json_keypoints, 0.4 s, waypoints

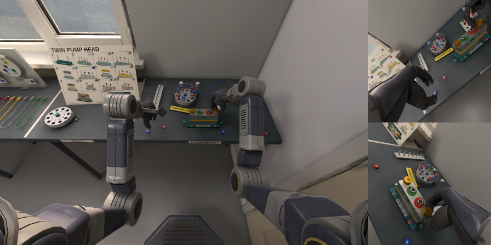R 601 -156 102, 0 0 -100, 90 44 0, 25, tips 15 27 124, 24 67 126, 6 67 125, -10 40 63, -21 39 56. L 503 140 133, -1 1 -100, -99 13 1, 31, tips 15 -24 124, 24 -70 125, 6 -70 125, -10 -40 66, -21 -39 59. Base. Head 0 52. Camera 109 0 636, 61 0 -79, 0 -100 0
{"right": {"points": [601.1, -155.6, 222.0, 580.3, -165.6, 102.1, 621.0, -145.6, 101.9], "thumb": [15.2, 26.8, 124.4], "index": [24.1, 67.2, 125.5], "middle": [5.7, 67.2, 125.4], "ring": [-9.9, 40.4, 63.1], "little": [-21.4, 39.4, 56.5]}, "left": {"points": [503.9, 139.6, 253.0, 477.7, 143.8, 133.3, 527.8, 137.0, 132.8], "thumb": [15.2, -24.1, 124.4], "index": [23.9, -69.7, 125.4], "middle": [6.5, -69.7, 125.0], "ring": [-9.6, -40.5, 65.9], "little": [-21.5, -38.8, 59.4]}, "base": [0.0, 0.0, 0.000], "head": [0.001, 0.907]}

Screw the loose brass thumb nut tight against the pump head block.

{"right": {"points": [601.6, -156.6, 221.8, 593.1, -165.7, 101.8, 609.1, -146.5, 101.8], "thumb": [15.2, 31.8, 124.4], "index": [24.1, 59.6, 125.6], "middle": [6.7, 62.2, 125.4], "ring": [-9.9, 39.9, 65.8], "little": [-21.4, 39.4, 59.5]}, "left": {"points": [504.2, 139.4, 252.8, 477.7, 143.6, 133.1, 528.3, 136.8, 132.5], "thumb": [15.5, -23.9, 124.2], "index": [24.0, -70.0, 125.7], "middle": [6.5, -69.6, 124.9], "ring": [-10.2, -39.8, 65.6], "little": [-21.3, -38.8, 59.4]}, "base": [0.0, -0.1, 0.000]}
